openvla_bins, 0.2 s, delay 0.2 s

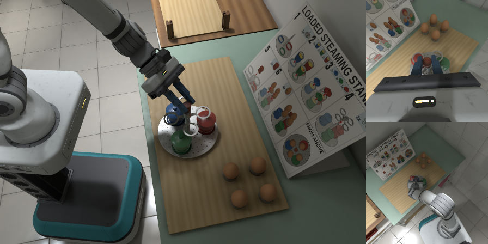R 10 -48 743, 64 70 31, -57 71 -41, 23. Camera 770, -4 -52 -85

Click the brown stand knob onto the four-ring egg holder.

128 130 131 128 128 128 35
